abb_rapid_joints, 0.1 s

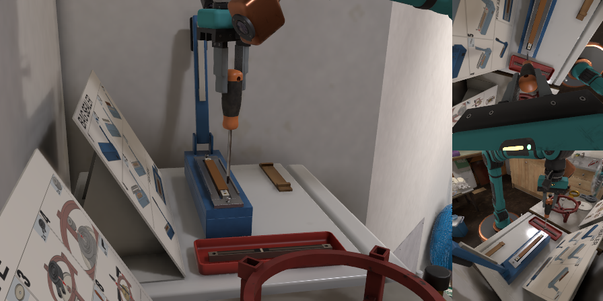R joints 17 7 73 0 99 -129, 685 -196 283, 0 0 -100, -93 -38 0, 31. Camera 975 570 429, -33 -89 -31, -94 34 2
MoveAbsJ [17.4,7.1,73.4,-0.1,99.4,-129.5], vmax, fine, tool0;
g_MoveTo 30.9;

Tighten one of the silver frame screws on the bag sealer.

MoveAbsJ [17.3,6.5,76.1,-0.1,97.4,-130.4], vmax, fine, tool0;
g_MoveTo 21.6;
